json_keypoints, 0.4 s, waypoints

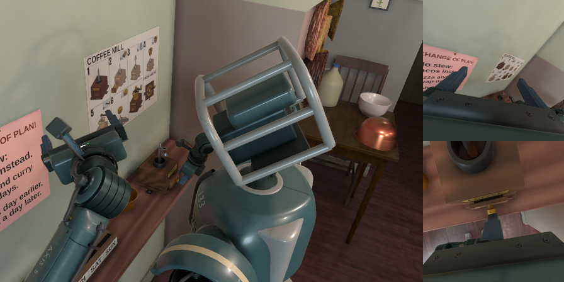R 363 -404 39, 35 0 -94, 1 -100 0, 0. L 356 124 538, 74 -67 -7, -62 -73 29, 110. Base. Camera -56 584 901, 27 -81 -53, -92 -37 10
{"right": {"points": [321.3, -403.9, 151.7, 363.3, -393.6, 39.4, 363.5, -413.6, 39.3]}, "left": {"points": [266.4, 203.9, 546.1, 315.0, 76.8, 556.7, 396.0, 171.2, 518.9]}, "base": [0.0, 0.0, 0.000]}

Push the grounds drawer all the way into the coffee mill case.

{"right": {"points": [330.3, -404.2, 152.9, 372.9, -394.0, 40.7, 373.0, -414.0, 40.7]}, "left": {"points": [266.7, 203.9, 546.1, 315.3, 76.8, 556.6, 396.4, 171.2, 518.8]}, "base": [0.0, -0.2, 0.000]}
